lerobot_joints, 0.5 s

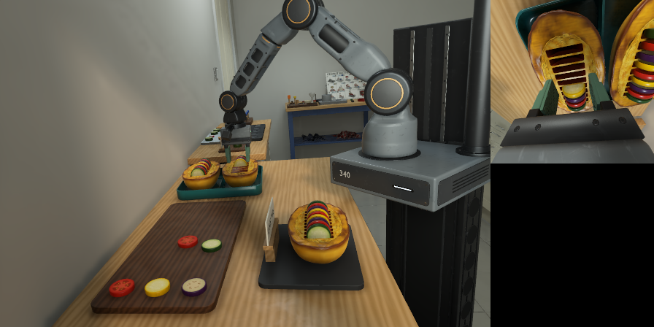R joints 61 38 102 2 41 65, 290 -405 949, 2 1 -100, 79 -62 1, 52. Torso joints 578. Base. Camera 902 586 1253, -52 -81 -27, -82 56 -10
{"j1.pos": 61.1, "j2.pos": 37.5, "j3.pos": 101.7, "j4.pos": 2.4, "j5.pos": 40.9, "j6.pos": 65.1, "grip.pos": 56, "t1.pos": 578.1, "forward.pos": 0.0, "left.pos": 0.0, "turn_left.pos": 0.0}

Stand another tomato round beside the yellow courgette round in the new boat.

{"j1.pos": 50.4, "j2.pos": 37.0, "j3.pos": 100.4, "j4.pos": 22.9, "j5.pos": 48.9, "j6.pos": 60.0, "grip.pos": 62, "t1.pos": 578.1, "forward.pos": 0.2, "left.pos": 0.0, "turn_left.pos": 0.0}
